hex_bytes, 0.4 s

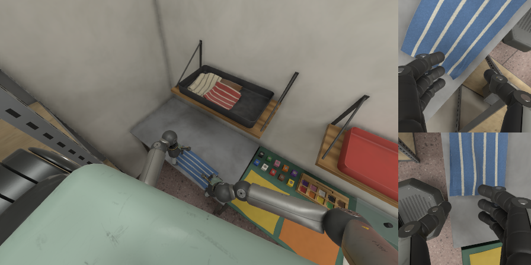R 61 830 229, -17 91 38, 60 -20 77, 39, tips 0 -29 145, 23 28 147, 0 28 147, -23 28 146. L -138 836 398, 4 100 1, -9 1 -100, 58, tips 0 38 145, 23 -37 146, 0 -37 147, -23 -37 147. Base. Head 23 54. Camera 913, 0 81 58, 100 0 0

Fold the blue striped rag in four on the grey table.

7498787017769FF822AF780080080080080080080080080080080080097181F7F68167DC4A4857800800800800800800800800800800800800800800800800800
